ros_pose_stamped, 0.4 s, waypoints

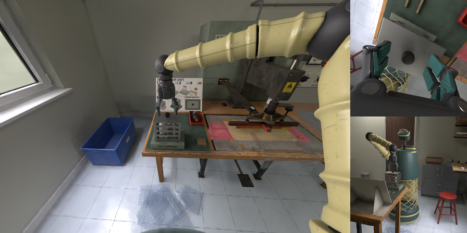R 677 74 236, 0 -1 -100, 17 -99 1, 78. Head 3 34. Camera 139 4 571, 82 4 -57, 5 -100 0
pose: {position: {x: 0.6769, y: 0.0742, z: 0.2363}, orientation: {x: 0.996, y: 0.085, z: 0.001, w: 0.004}}
gripper: {position: 0.0781}
head: {pan: 0.052, tilt: 0.601}

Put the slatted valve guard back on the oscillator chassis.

pose: {position: {x: 0.6761, y: 0.0744, z: 0.2999}, orientation: {x: 0.996, y: 0.085, z: 0.000, w: 0.004}}
gripper: {position: 0.0905}
